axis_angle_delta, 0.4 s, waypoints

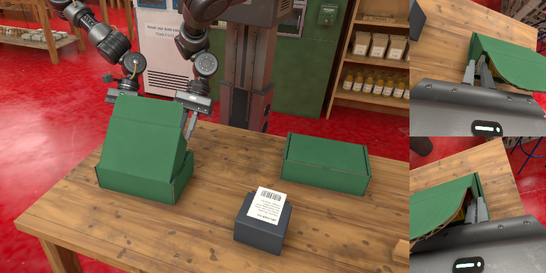R 507 -135 143, 65 17 -75, 20 -98 -4, 2. L 441 74 163, 62 7 -78, 22 -97 10, 15. Base. Camera 1038 535 665, -69 -45 -56, -55 83 1

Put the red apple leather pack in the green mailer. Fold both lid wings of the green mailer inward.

right position: 0.0 0.0 -0.2; rotation: -0.92 0.18 -0.35 0.6; gripper: 0.0
left position: -1.7 2.1 1.0; rotation: -0.93 0.26 0.25 27.1; gripper: 2.2
base: 0.0 0.0 0.0
